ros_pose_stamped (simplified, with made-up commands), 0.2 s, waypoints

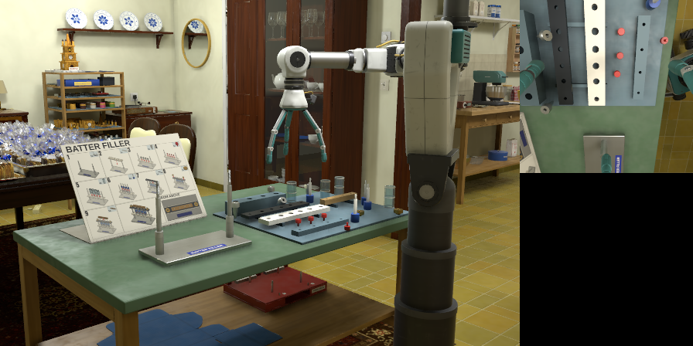R 461 -301 220, 0 0 -100, -59 81 0, 175, tips 0 -95 200, 83 48 200, -83 48 200. Base. Camera -200 1322 507, 42 -89 -19, -90 -43 0
pose: {position: {x: 0.4613, y: -0.3007, z: 0.2204}, orientation: {x: -0.312, y: 0.950, z: -0.001, w: 0.000}}
gripper: {position: 0.1749}
thumb: {thumb_x: 0.0000, thumb_y: -0.0955, thumb_z: 0.1996}
index: {index_x: 0.0828, index_y: 0.0477, index_z: 0.1997}
middle: {middle_x: -0.0828, middle_y: 0.0477, middle_z: 0.1997}
base: {forward: 0.0000, left: 0.0000, turn_left: 0.000}

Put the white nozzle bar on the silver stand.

pose: {position: {x: 0.4614, y: -0.3046, z: 0.2261}, orientation: {x: -0.345, y: 0.939, z: 0.000, w: 0.000}}
gripper: {position: 0.1454}
thumb: {thumb_x: 0.0000, thumb_y: -0.0774, thumb_z: 0.2036}
index: {index_x: 0.0598, index_y: 0.0347, index_z: 0.2057}
middle: {middle_x: -0.0598, middle_y: 0.0347, middle_z: 0.2057}
base: {forward: 0.0000, left: -0.0002, turn_left: 0.000}
